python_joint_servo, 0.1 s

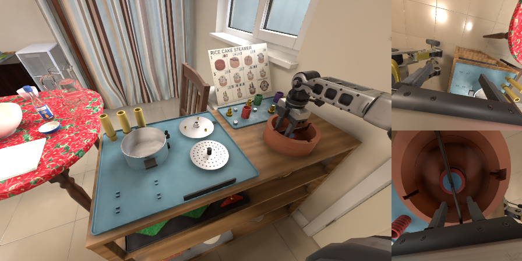R joints 63 70 -67 66 -97 85 -88, 443 -541 65, 0 0 -100, -99 14 0, 46. L joints 143 60 -123 123 -61 89 -36, 332 241 273, 0 0 -100, 100 -4 0, 110. Torso joints 376. Base. Head -22 40. Camera 119 -31 478, 71 -28 -65, -37 -93 0
right.servo_j([1.106, 1.224, -1.169, 1.157, -1.691, 1.476, -1.527])
right.gripper.move(0.046)
left.servo_j([2.504, 1.040, -2.149, 2.155, -1.068, 1.562, -0.637])
left.gripper.move(0.110)
torso.move(0.376)
base.move(0.000, 0.000, 0.000)
head.move(-0.376, 0.704)

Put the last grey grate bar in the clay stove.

right.servo_j([1.130, 1.233, -1.160, 1.172, -1.694, 1.509, -1.522])
left.servo_j([2.504, 1.041, -2.149, 2.156, -1.069, 1.562, -0.637])
